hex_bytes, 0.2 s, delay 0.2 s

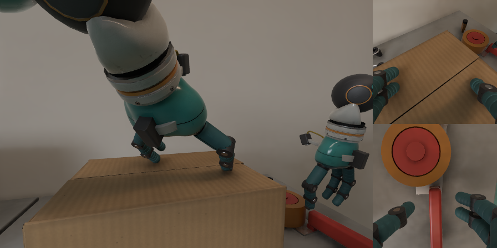R 302 204 387, -6 98 19, 93 -1 36, 55, tips 0 -36 146, 12 36 146, -12 35 147. L 3 75 274, 24 66 71, 92 7 -38, 98, tips 0 58 146, 12 -57 147, -12 -57 147. Base. Camera 287, 0 9 100, 100 0 0

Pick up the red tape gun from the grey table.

7B57F78FC8008008009C98008008008008008008008008008008008008008008002F7800800800800800800800800800800800800
